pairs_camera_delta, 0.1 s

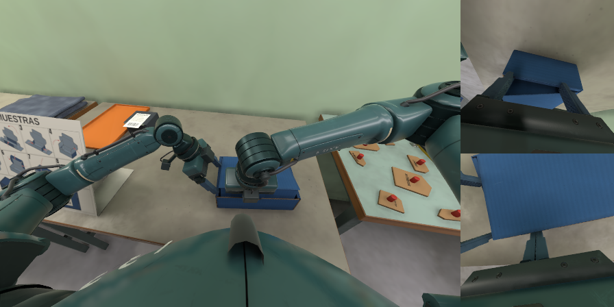R 46 113 431, 1 53 85, 100 2 -2, 0. L -46 74 498, 49 62 62, 3 -72 70, 94. Base. Head 4 46. Camera 497, 0 -70 -72

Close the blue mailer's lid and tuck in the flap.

R: position x=+0 y=-10 z=-4 rotation rx=+0.2 ry=+0.0 rz=+0.0 grip=+5 | L: position x=+0 y=+9 z=+9 rotation rx=+0.0 ry=-0.6 rz=+0.9 grip=-1 | base forward=+0 left=+0 turn_left=+0.0
